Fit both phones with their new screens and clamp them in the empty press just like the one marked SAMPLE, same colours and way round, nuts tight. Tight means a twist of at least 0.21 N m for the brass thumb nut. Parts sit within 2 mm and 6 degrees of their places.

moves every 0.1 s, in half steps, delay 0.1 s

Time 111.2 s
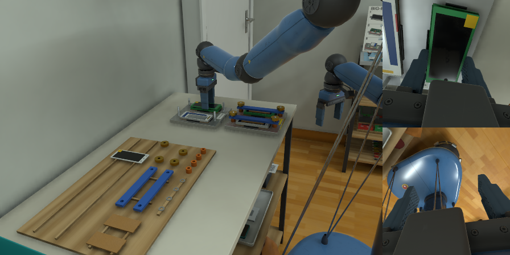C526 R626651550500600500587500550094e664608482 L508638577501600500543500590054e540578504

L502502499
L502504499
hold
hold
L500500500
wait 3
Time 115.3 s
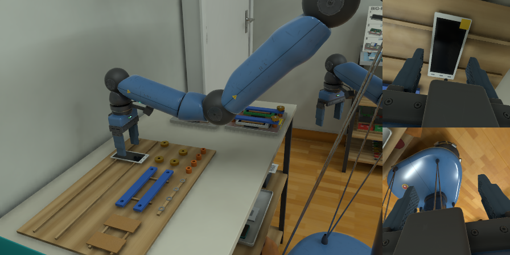C526 R626651550500600500587500550094e664608482 L439635487500600500539500592068e512591459

L500500500
hold
L500504500
L500512500
L500524500
L500532500
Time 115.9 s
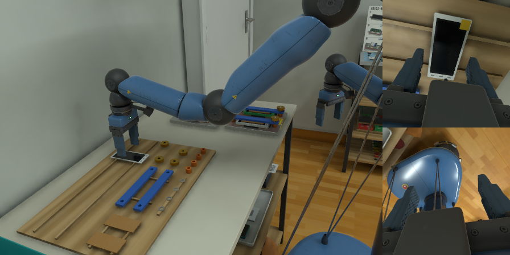C526 R626651550500600500587500550094e664608482 L439636487500600500539500592068e512591459

L500526500
L500516500
hold
L502502499
L502500499500500500482
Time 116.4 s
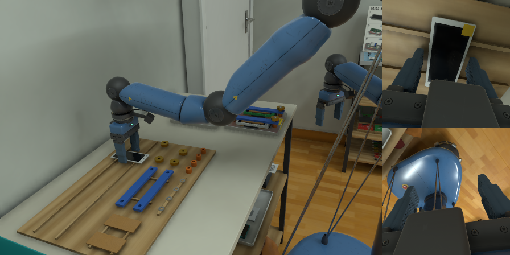C526 R626651550500600500587500550094e664608482 L439642487500600500539500592068e513591459

hold
hold
hold
hold
hold
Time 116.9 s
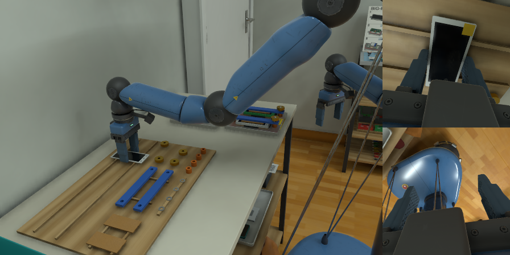C526 R626651550500600500587500550094e664608482 L439642487500600500539500592054e513592459

L500500500500500500495
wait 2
L500482500
L503460503
L513434516
L527424534500502500500
L547444559502502506500
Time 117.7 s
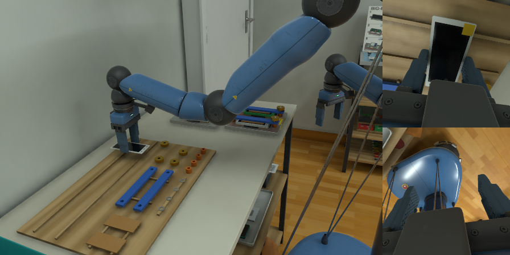C526 R626651550500600500587500550094e664608482 L441632489500600500539500592054e513591460

L564476578506502509500
L576496592506502509500
L579500600507502506500
L579500600
L581500599504502500500
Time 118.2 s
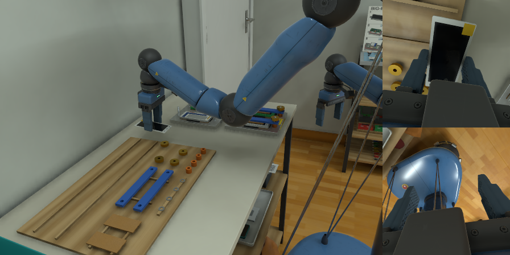C526 R626651550500600500587500550094e664608482 L460627513493600504541499591054e524597467

L581500599504502499500
L582500601500502496500
L579498600497502493500
L578500598495502493500
L571504590495502493500
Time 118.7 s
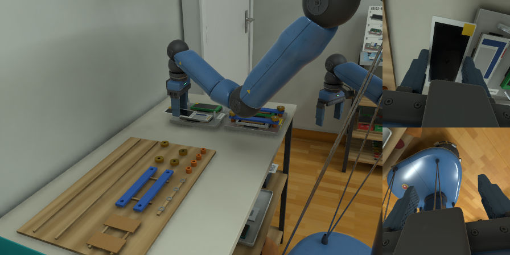C526 R626651550500600500587500550094e664608482 L482627540496600504543498590054e533596479

L561512577495500493500
L543534552496500495500
L525552529
L510546513
L503530503
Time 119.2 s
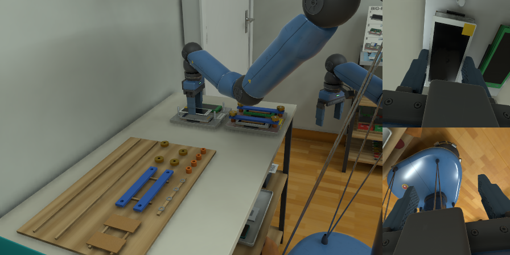C526 R626651550500600500587500550094e664608482 L495635555500600499543500590054e537591489

L499514498
hold
hold
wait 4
L502502499
L503504501
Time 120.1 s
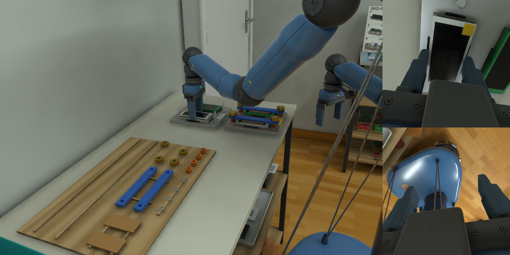C526 R626651550500600500587500550094e664608482 L495638555500600500543500590054e537591489

L501504502
L498502501
hold
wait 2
L502500499500500500510
hold
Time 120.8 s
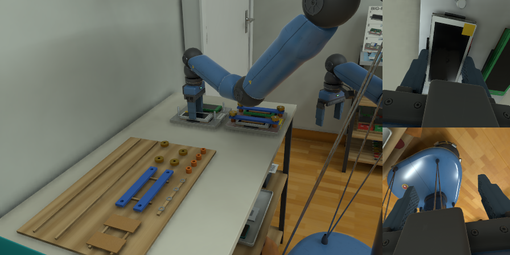C526 R626651550500600500587500550094e664608482 L495639556500600500543500590054e537591489

hold
hold
hold
hold
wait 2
L499482498500500500489
